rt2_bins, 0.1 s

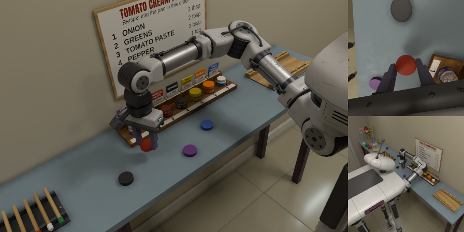R 585 345 779, 0 1 -100, 90 43 0, 41. Base. Camera 16 618 1379, 65 -43 -63, -61 -79 -8

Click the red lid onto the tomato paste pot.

0 137 117 134 127 129 117 182 128 128 128
